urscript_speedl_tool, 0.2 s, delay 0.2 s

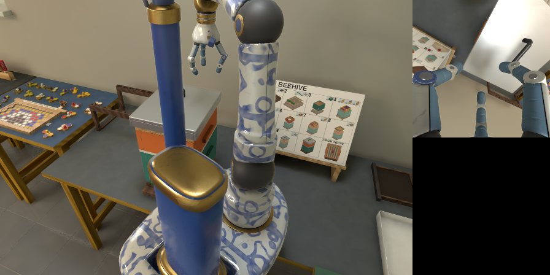R 0 375 866, 0 100 0, -94 0 33, 73, tips 0 -45 146, 38 22 147, -38 22 147. Base. Camera 884, 0 62 78, 100 0 0

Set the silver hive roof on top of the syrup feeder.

speedl(in_tool([0.000, 0.000, 0.000, 0.00, 0.00, 0.00]), a=5)
rq_move(122)
set_thumb([0.000, 0.000, 0.000])
set_index([0.000, 0.000, 0.000])
set_middle([0.000, 0.000, 0.000])
set_base([0.000, 0.000, 0.00])
